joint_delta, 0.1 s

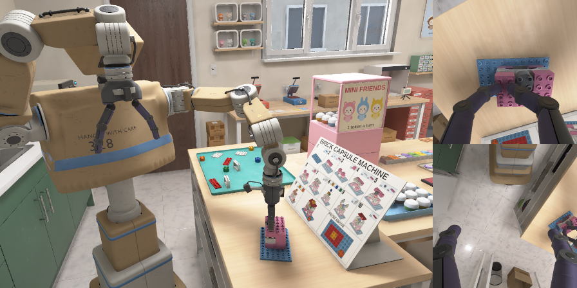R joints 149 -8 -113 72 -84 64 71, 342 -55 419, 0 0 -100, 0 100 0, 126, tips 0 -74 146, 0 74 147. L joints 96 24 -117 62 -69 17 83, 491 303 87, 0 -3 -100, -69 73 -2, 6, tips 0 10 146, 0 -12 147. Torso joints 542. Base. Camera 1003 -282 629, -76 57 -33, 61 79 -4

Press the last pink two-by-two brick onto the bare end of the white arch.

R500499499499500501500500 L494500500498505496499494t500485492i500524488 B500500500
